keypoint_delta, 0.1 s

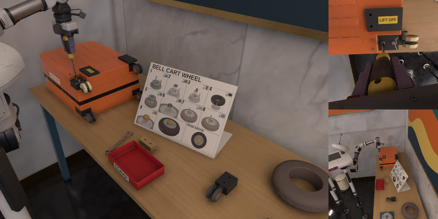R -414 405 1101, 0 100 0, 80 0 -60, 33. Base. Camera 745, 0 55 84, 100 0 0

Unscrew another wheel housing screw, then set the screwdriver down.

R501504501523500469480500529 B500500500
